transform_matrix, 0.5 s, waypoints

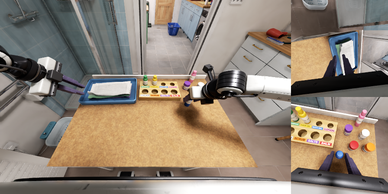R 481 -247 53, 47 0 -88, 1 -100 0, 46. L 479 314 132, 43 -21 -88, 90 2 43, 24. Base. Head 0 50. Camera 147 0 472, 64 0 -76, 0 -100 0
right matrix: 0.884 0.013 0.468 0.481 0.013 -1.000 0.003 -0.247 0.468 0.004 -0.884 0.053; gripper: 0.046
left matrix: 0.073 0.901 0.427 0.479 0.977 0.022 -0.213 0.314 -0.201 0.433 -0.879 0.132; gripper: 0.024
base: 0.000 0.000 0.000
head: -0.002 0.871

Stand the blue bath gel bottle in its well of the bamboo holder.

right matrix: 0.884 0.013 0.468 0.481 0.013 -1.000 0.003 -0.247 0.468 0.003 -0.884 0.053; gripper: 0.037
